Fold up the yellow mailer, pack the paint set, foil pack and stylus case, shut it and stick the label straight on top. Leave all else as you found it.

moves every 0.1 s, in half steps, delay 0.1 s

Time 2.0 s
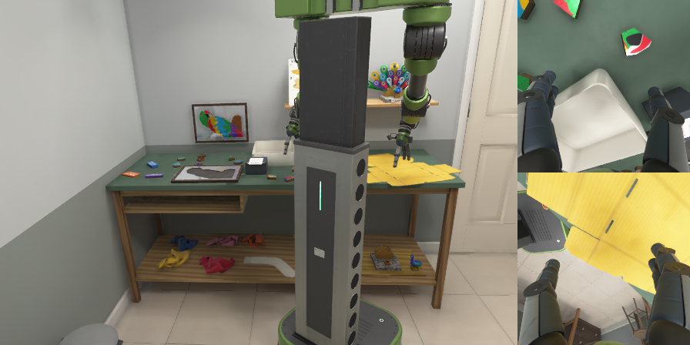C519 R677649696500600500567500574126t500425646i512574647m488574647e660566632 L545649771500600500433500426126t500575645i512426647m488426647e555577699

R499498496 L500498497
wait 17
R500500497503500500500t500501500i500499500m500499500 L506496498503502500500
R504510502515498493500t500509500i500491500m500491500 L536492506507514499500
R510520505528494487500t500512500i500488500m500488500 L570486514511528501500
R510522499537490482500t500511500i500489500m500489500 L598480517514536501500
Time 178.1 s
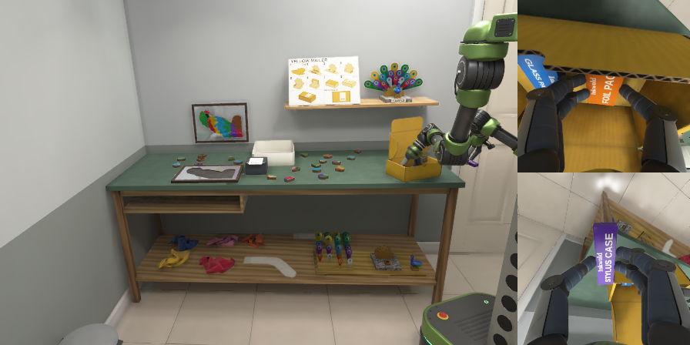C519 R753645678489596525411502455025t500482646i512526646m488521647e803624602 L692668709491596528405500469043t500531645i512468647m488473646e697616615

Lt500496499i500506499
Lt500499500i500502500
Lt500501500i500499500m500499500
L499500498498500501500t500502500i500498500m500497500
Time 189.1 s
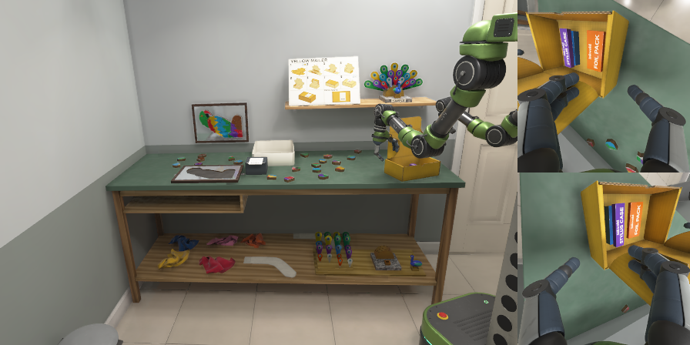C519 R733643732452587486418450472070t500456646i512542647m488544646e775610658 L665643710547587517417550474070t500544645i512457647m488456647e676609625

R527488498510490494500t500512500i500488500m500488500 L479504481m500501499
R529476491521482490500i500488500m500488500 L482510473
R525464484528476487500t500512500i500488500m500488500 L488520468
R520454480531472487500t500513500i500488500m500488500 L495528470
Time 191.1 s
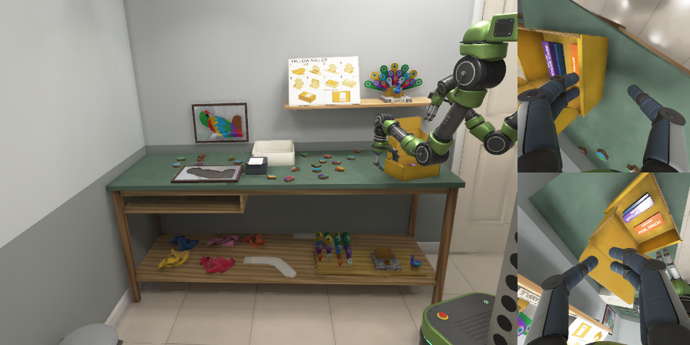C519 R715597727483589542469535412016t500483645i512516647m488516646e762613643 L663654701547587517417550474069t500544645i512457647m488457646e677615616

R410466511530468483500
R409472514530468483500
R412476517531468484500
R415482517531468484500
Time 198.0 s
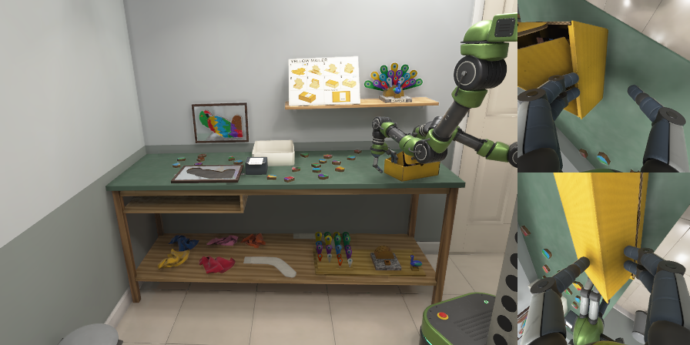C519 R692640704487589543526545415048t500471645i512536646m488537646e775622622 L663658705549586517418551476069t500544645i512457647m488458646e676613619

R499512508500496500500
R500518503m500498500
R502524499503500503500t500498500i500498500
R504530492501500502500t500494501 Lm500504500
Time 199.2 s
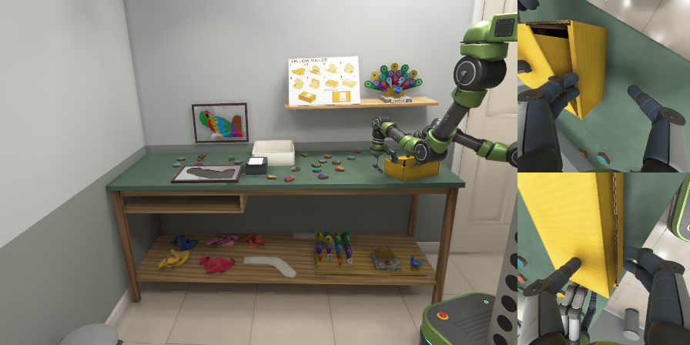C519 R694649699492596527530528409061t500458646i512536647m488536647e774622623 L663658705548586517418551476070t500544645i512457646m488457647e676613618

R502518496464500489500t500505500 L495482494509478495500t500488500i500499500m500499500
R502520496474500491500t500505500 L491484492514470488500t500488500
R503518497 L489488491518466484500t500488500i500497500
R503512497t500503500 L482490491520464483500t500488500
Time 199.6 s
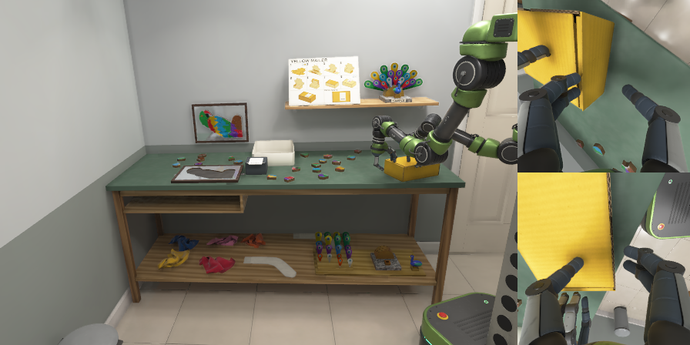C519 R694652698498600506531506405057t500462646i512536647m488536647e769619628 L662655705548584526422554469058t500534646i512459646m488458647e676615615

R503510497497500500500 L476490494520462483500t500497499i500503500m500503499
R503504497 L468490496520462483500t500489496i500514499m500513499
R502494499 L459490495520462483500t500495500i500507500m500507500
R502482499 L451490497520462483500t500497501i500512500m500512500
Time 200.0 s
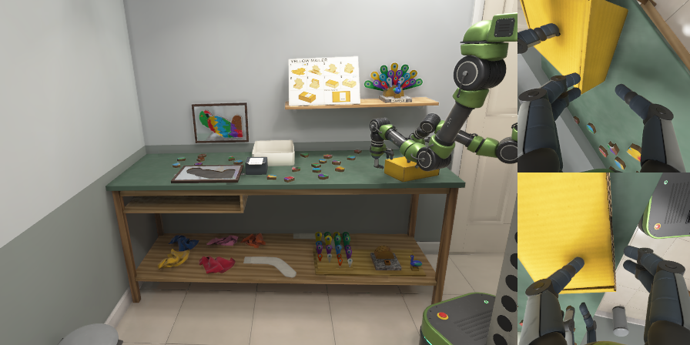C519 R694652697499600504531504405056t500463645i512536647m488536647e768619629 L657653704548573548438567459040t500522644i512465646m488464646e675618606

R502470499 L441488498520462483500t500500502i500512500m500512500
R503464500496506501500t500508500i500492500m500491500 L432486497521464485500i500512500m500512500
R507466505487518503500t500512500i500488500m500487500 L425486498521464485500t500496499i500502500m500502500
R512468514480528504500t500512500i500488500m500487500 L419486498521462485500t500484494i500510497m500510497
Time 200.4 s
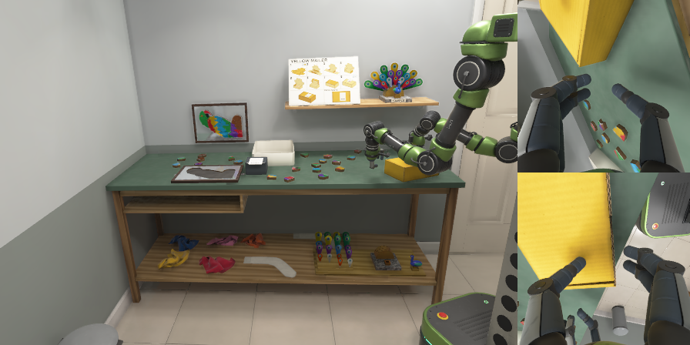C519 R694648697499600502529502404047t500468646i512533647m488532647e766618631 L646651704542562567455578456026t500520645i512477646m488476646e673620601

R517470520475534505500t500506500i500489500m500494499 L413488500518462484500t500501500i500503500m500503500
R522468526475536505500t500504500i500495500m500494500 L412490501518462484500t500497499i500505499m500505499
R527466532477538507500t500503499i500499499m500497499 L412488501520462483500t500509503i500500502m500500502
R531464537477538507500t500509497i500495498m500492498 L416490500521462485500t500505502i500500501
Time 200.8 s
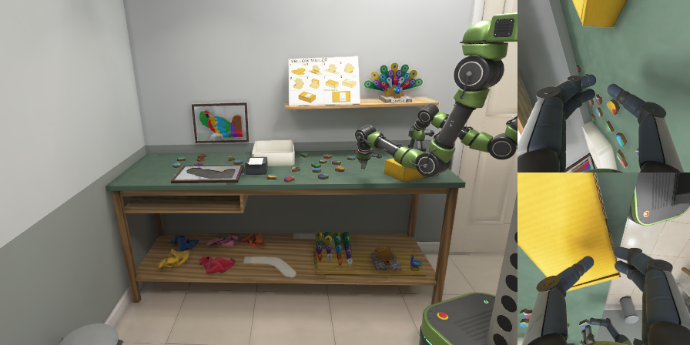C519 R696643700495599490512491401028t500477646i512522647m488523647e763616636 L633649705532551580471585457017t500515644i512481646m488481646e671620599

R535466541477538507500t500501500i500498500m500499500 L421490499521462485500m500500501
R539470546477538507500i500499501 L430494501520464486500
R541472552477538507500 L440498501520464486500
R544476555477538507500 L459500501517472489500
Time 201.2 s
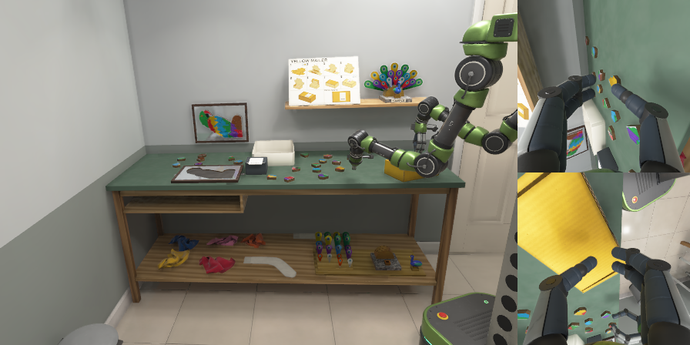C519 R701637707488597478490477403021t500481645i512520646m488519646e762612644 L618647706517538591489592463022t500520646i512481647m488481647e669620598

R545480556477538507500t500499500 L477500498
R547486555478540505500 L493498498503492497500
R547492555480540507500
R545498553480540507500
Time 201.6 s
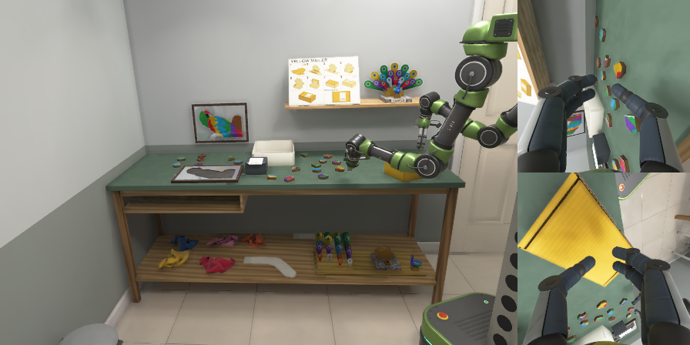C519 R709634717478592469470463412024t500479645i512520647m488520647e763608653 L612647706507531595498595469022t500520646i512481647m488481647e669620596

R544502552481540508500
R540506547481540508500
R536510543481538508500
R530512535481538508500
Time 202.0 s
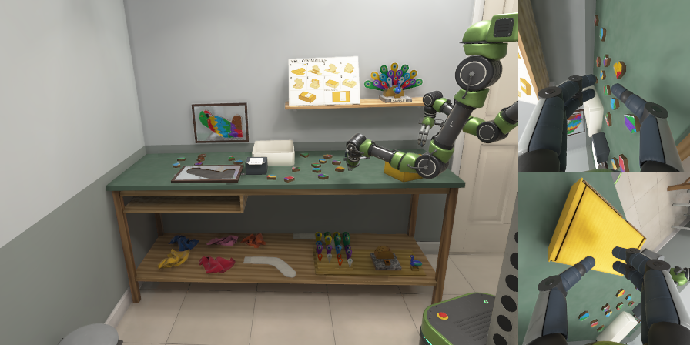C519 R715634726465587464452451427024t500479645i512520647m488520647e766605661 L612647706506531595498595469022t500520646i512481647m488481647e669620596

R524514525481540508500
R516510515485532507500
R511506507491520505500
hold
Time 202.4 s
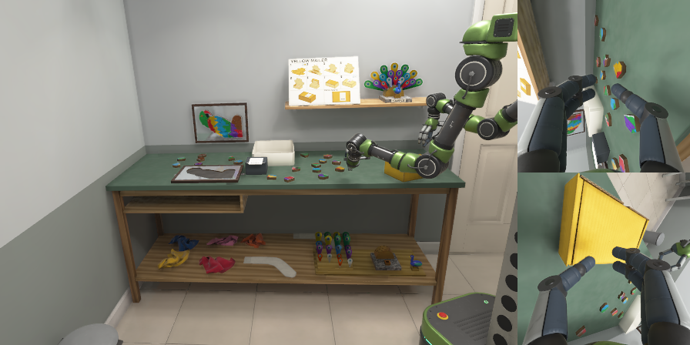C519 R719636731453581464440441446024t500479645i512520647m488520647e769603665 L612647706506531595498595469022t500520646i512481647m488481647e669620596

R502500499
hold
hold
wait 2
B501502500
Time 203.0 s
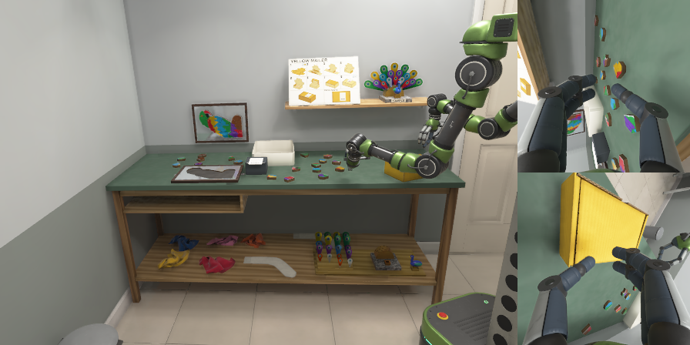C519 R720637732451580465439439449024t500479645i512520647m488520647e770603665 L612647706506531595498595469022t500520646i512481647m488481647e669620596

B503507500
B506515500
B510523500
B513531500
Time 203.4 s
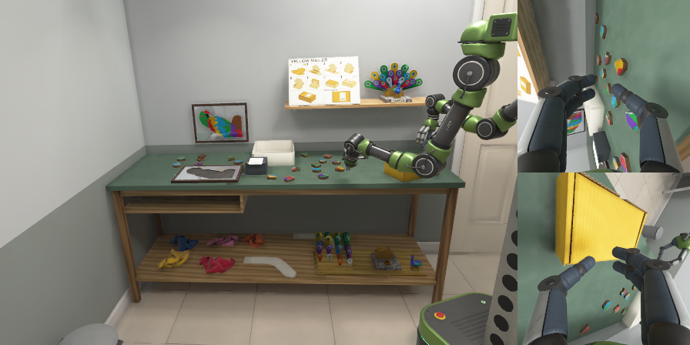C519 R716637732450579465439439449024t500479645i512520647m488520647e767603666 L608647706506531595498595469022t500520646i512481647m488481647e665620596

B516537500
B518543500
B520549500
L500500497 B522554500
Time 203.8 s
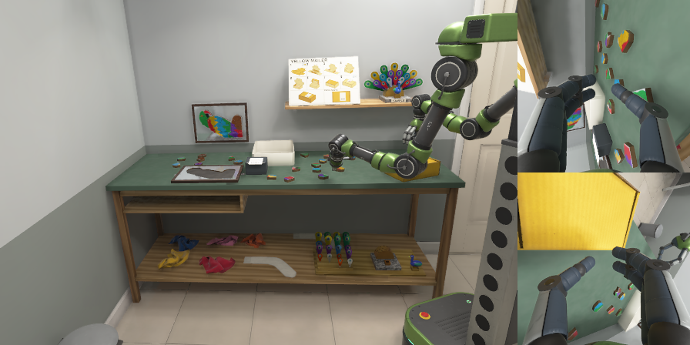C519 R696637734451579464439439449024t500479645i512520647m488520647e749603667 L589647708506531595498595469022t500520646i512481647m488481647e648620598

B524558500
B526560500
B527562500
B527564500
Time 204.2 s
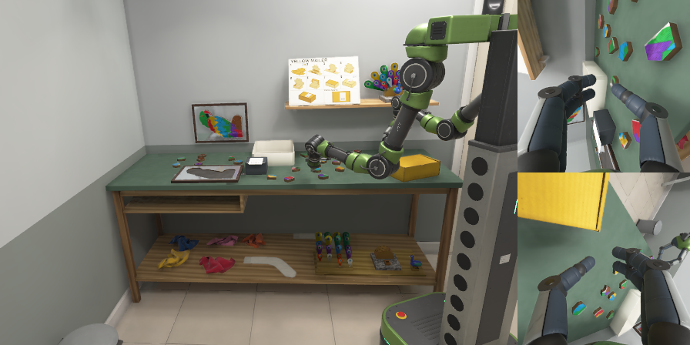C519 R668637735451580465439439449024t500479645i512520647m488520647e722603669 L561647710506531595498595469022t500520646i512481647m488481647e621620600

B527565500
B526563500
B525561500
B524559500
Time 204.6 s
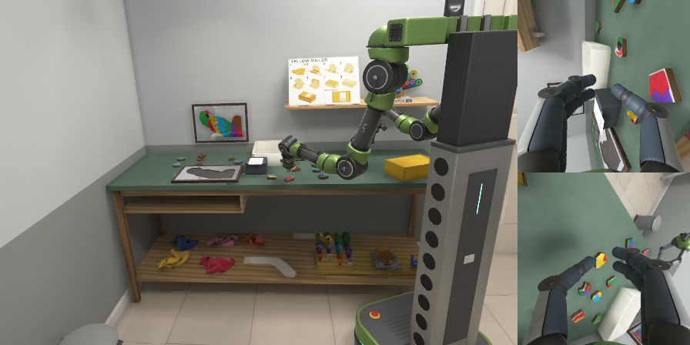C519 R634637738451580465439440449024t500479645i512520647m488520647e685603671 L526648712506531595498595469022t500520646i512481647m488481647e584620602

B523555500
B522550501
B519545501
B517540500
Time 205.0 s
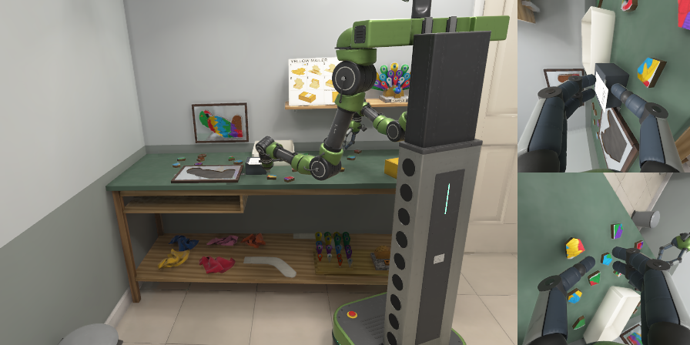C519 R612637739451580464439440449024t500479645i512520647m488520647e665603673 L504648713506531595498595469022t500520646i512481647m488481647e564620604

B514533499
B511525500
B507518500
B504510500
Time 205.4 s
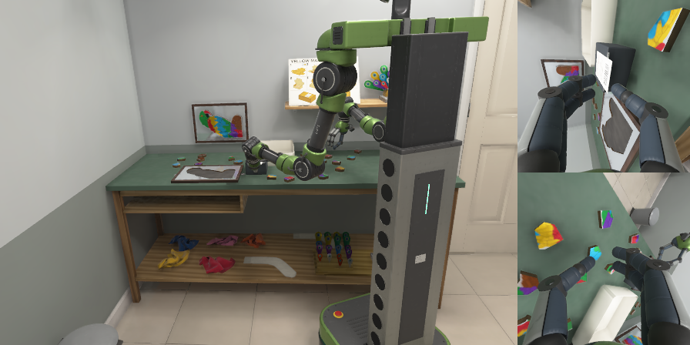C519 R597637740451580464439440449024t500479645i512520647m488520647e649603674 L490648715506531595498595469022t500520646i512481647m488481647e548620605

hold
hold
L505508512500502500500
L502522527
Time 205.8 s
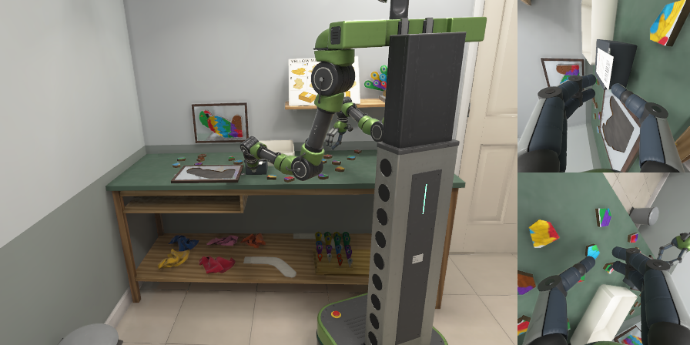C519 R597637740451579465439439449024t500479645i512520647m488520647e647603674 L489648715507531595498595469022t500520646i512481647m488481647e545620605

L500532537500504500500
L501532541
L504528541501504502500
L508522540
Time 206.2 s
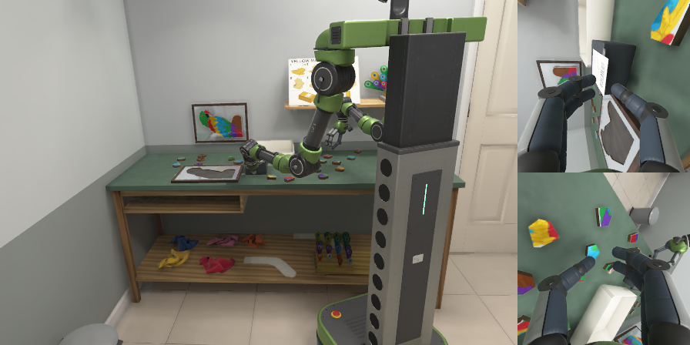C519 R596637741451580465439440449024t500479645i512520647m488520647e646603674 L489653722509531595497595469022t500520646i512481647m488481647e542618610

L508514538
L506506535
L505500530
L504498523
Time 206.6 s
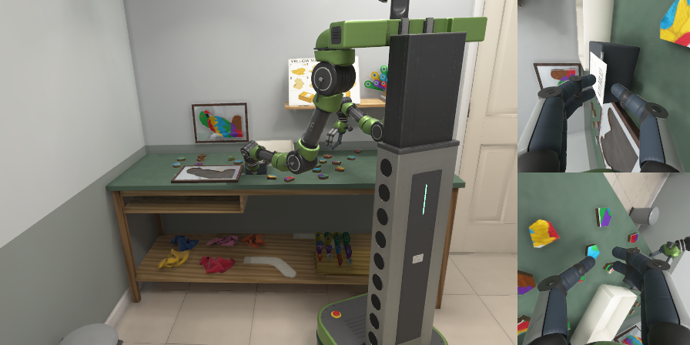C519 R596637741451580465439440449024t500479645i512520647m488520647e646603674 L490656728509531595497595469022t500520646i512481647m488481647e541616614

L502496514
L502498506
hold
Lt500495500i500504500m500505500
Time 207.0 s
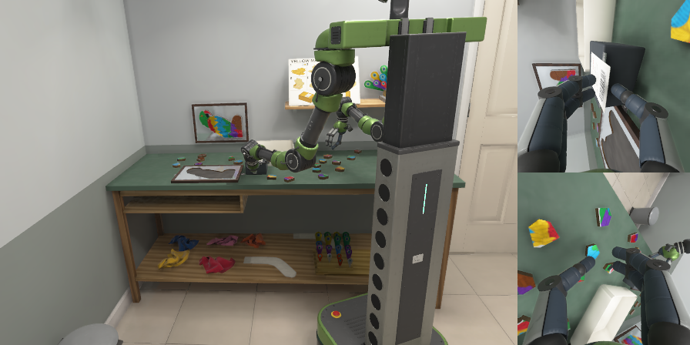C519 R596637741451580465439440449024t500479645i512520647m488520647e646603674 L490656731509531595497595469022t500520646i512481647m488481647e540615616

Li500505500
Lt500494500i500505500m500505500
Lt500494500i500505500m500506500
Lt500495500i500505500m500506500
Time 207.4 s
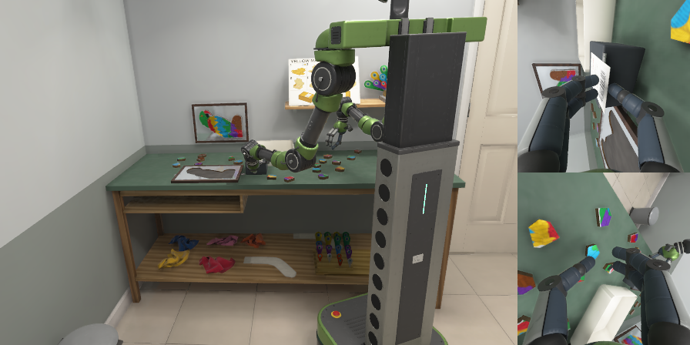C519 R596637741451580465439440449024t500479645i512520647m488520647e646603674 L490656731509531595497595469010t500513646i512486647m488486647e540615616

Lt500494500i500505500m500506500
Lt500494500i500505500m500506500
Lt500495500i500505500m500506500
Li500505500m500501500
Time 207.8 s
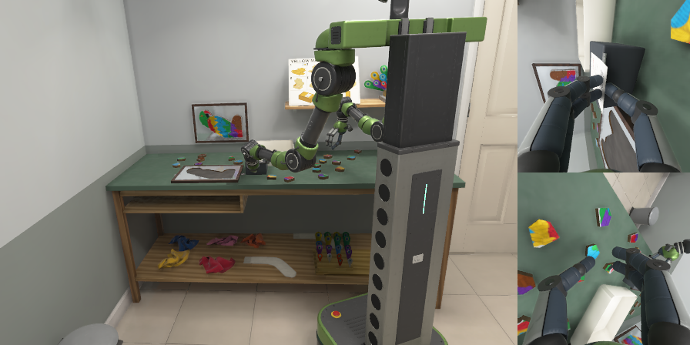C519 R596637741451580465439440449024t500479645i512520647m488520647e646603674 L490655731509531595497595469000t500508646i512491647m488492648e540615616

Lt500497498i500501499m500503498
Lt500494496i500503498m500505497
Lt500491495i500505497m500508496
Li500506497
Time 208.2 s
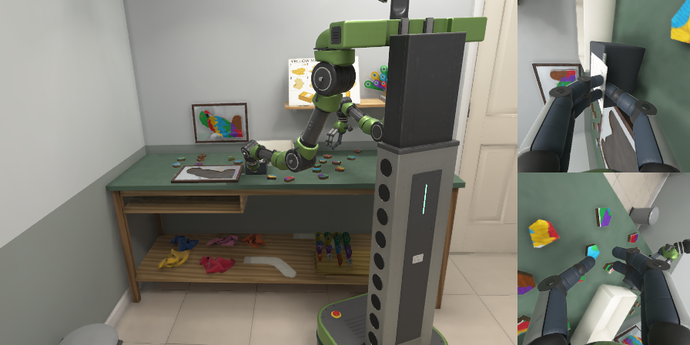C519 R596637741451580465439440449024t500479645i512520647m488520647e646603674 L490655731509531595497595469000t500507645i512492647m488492647e540615616

hold
hold
hold
L502498496
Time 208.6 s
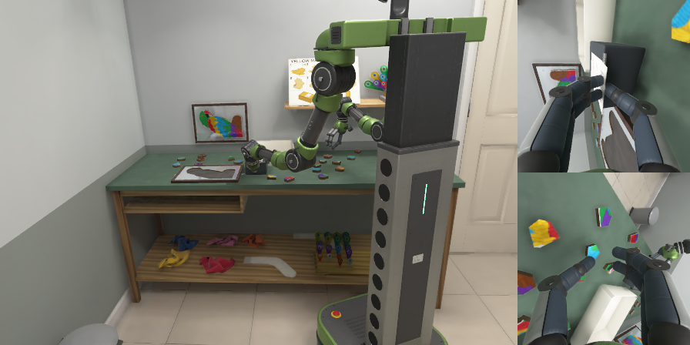C519 R596637741451580465439440449024t500479645i512520647m488520647e646603674 L490655731509531595497595469000t500506645i512492646m488492647e540615616

L501498492
L500496487
L500492479
L500486472
L499474464
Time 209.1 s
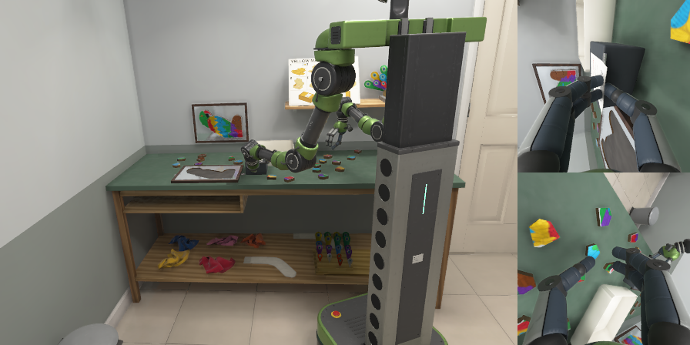C519 R596637741451580464439439449024t500479645i512520647m488520647e646603674 L490655730509531595497595469000t500506645i512491646m488492647e540616615

L497462463t500494498i500508497m500508497
L497452463
L498446467t500497499i500507497m500507497
L498440470500500500500t500497499i500505498m500505498
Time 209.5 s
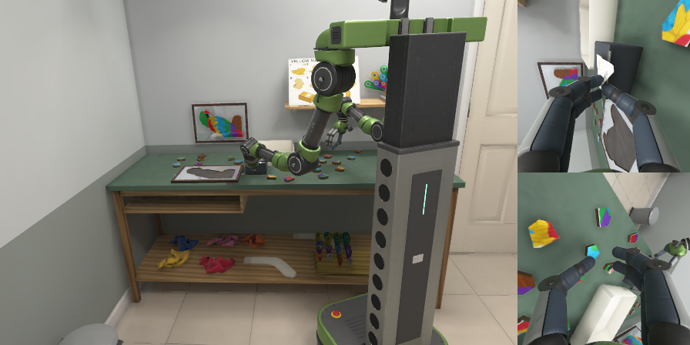C519 R596637740451580464439440449024t500479645i512520647m488520647e646603674 L489649723509531595497595469000t500505644i512492646m488493647e542618610

L505442472500498500500
L543452479500490500500
L583466487500484500500
L617478493500480500500
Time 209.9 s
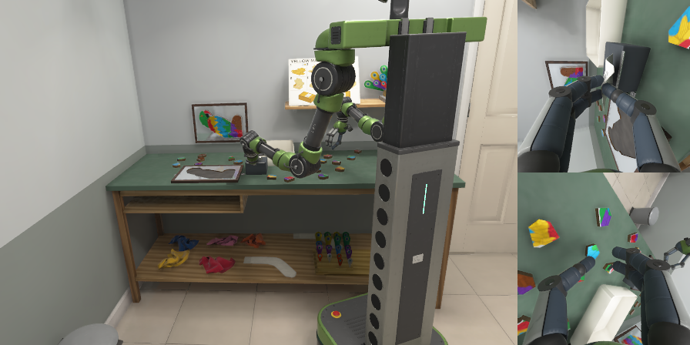C519 R596637741451580464439440449024t500479645i512520647m488520647e646603674 L490640719507531595497595469000t500505645i512492646m488493647e544619608

L630482495500482500500
L632484495500484500500
L630486495502488499500
L630488495502488499500
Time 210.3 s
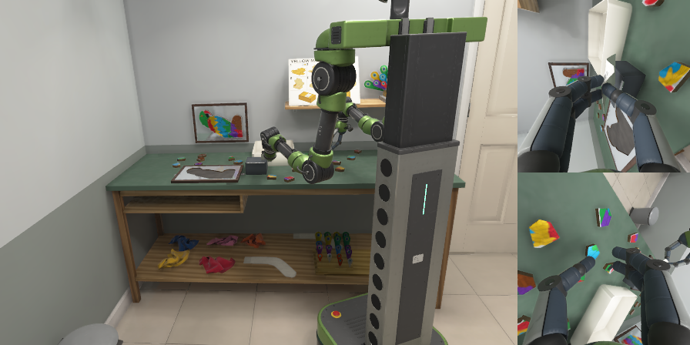C519 R596637741451580464439439449024t500479645i512520647m488520647e646603674 L511637718496532595501595468000t500505645i512492646m488493647e557623599

L630490495502488499500
L630490495500490500500
L630490495500490500500
L628492496500490500500
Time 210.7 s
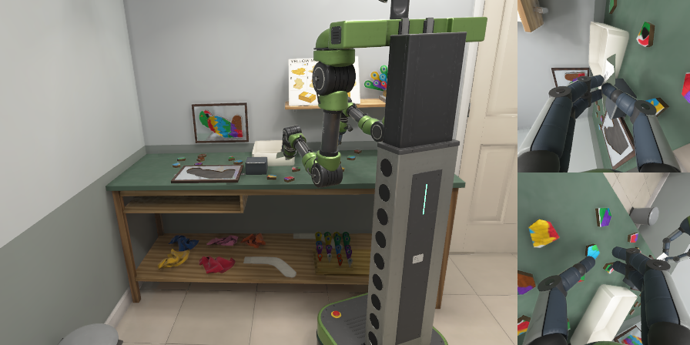C519 R596637741451580464439439449024t500479645i512520647m488520647e646603674 L533636718489532594504595468000t500505645i512492646m488493647e564624591

L627492495500488500500
L627492495502488499500
L624492495502488499500
L621494494500488500500
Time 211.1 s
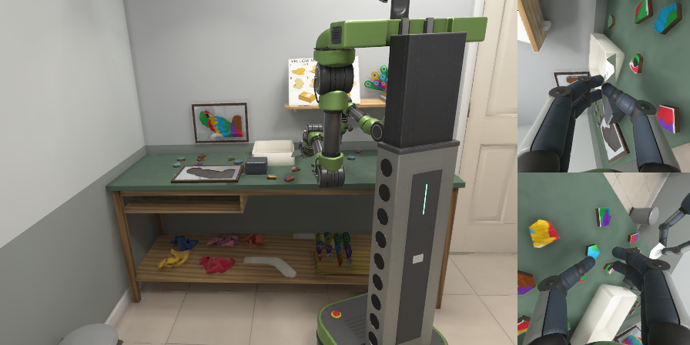C519 R596637741451580464439439449024t500479645i512520647m488520647e646603674 L555634717482532593506595469000t500505645i512492646m488493647e566625588

L615496497500488500500
L605498497500484500500
L592500498502484499500
L561500498500488500500
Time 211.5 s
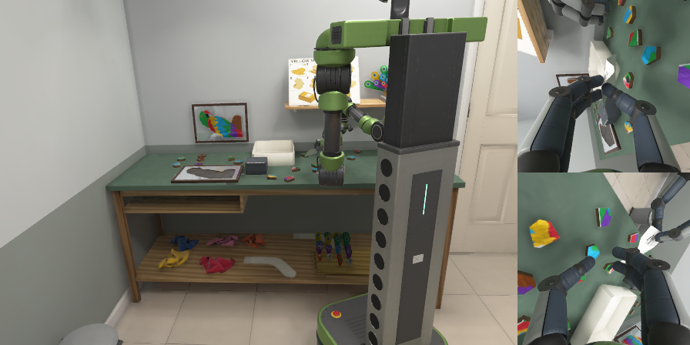C519 R596637741451580464439439449024t500479645i512520647m488520647e646603674 L576634717474532591508595469000t500505645i512492646m488493647e568624591

L531500497
L509500498500498500500
hold
hold
